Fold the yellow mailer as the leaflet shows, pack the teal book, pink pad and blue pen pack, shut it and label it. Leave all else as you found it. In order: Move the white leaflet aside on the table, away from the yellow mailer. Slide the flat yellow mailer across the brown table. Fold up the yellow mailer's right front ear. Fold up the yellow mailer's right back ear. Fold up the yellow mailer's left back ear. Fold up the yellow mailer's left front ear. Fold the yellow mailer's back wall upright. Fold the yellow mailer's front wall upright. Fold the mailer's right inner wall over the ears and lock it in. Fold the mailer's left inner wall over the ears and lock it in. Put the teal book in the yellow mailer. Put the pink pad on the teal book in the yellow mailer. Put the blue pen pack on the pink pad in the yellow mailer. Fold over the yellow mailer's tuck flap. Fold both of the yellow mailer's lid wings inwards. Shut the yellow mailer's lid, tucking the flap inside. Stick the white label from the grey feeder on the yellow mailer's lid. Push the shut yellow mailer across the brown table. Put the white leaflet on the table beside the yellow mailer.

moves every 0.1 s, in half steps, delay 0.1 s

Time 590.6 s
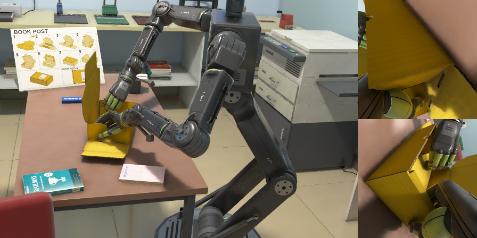C523 R442682671453588498499497400014t515533624i521563625m504561624r487560621l472560609e489588745 L439685619421560491507494400000t515455622i516443625m505445624r487449621l472446609e519642537

R502504490t500501499i500504500m501504500r500504500l500504500
R502514492t501505499i500498499m500500501r500498501l500501500
R502512498t502520494i499490497m500495499l500499500
R502506504t505533487i499482495m500491497
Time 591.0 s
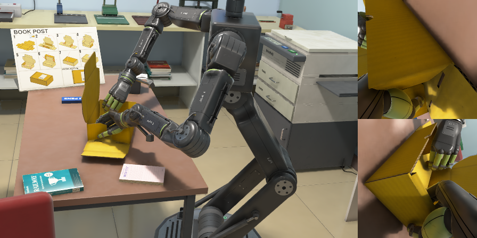C523 R442683670453588498499497400020t514529624i521564625m505564625r487561622l472562609e489590745 L439685619421560491507494400000t515455622i516443625m505445624r487449621l472446609e519642537

R502502508t506538483i499482494m500491496r501494498
R502500508t506534484r501493497
R502498504t506531485i499482493m500491496r501491496
R502496500m500490496
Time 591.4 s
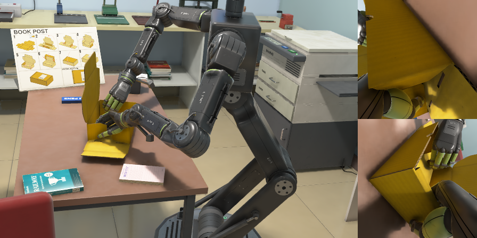C523 R442684672453588497499497400009t514537623i521562625m504562624r488560622l472560609e489590746 L439685619421560491507494400000t515455622i516443625m505445624r487449621l472446609e519642537

hold
R500494500t507529486i500482493r501492497
R500492500
hold
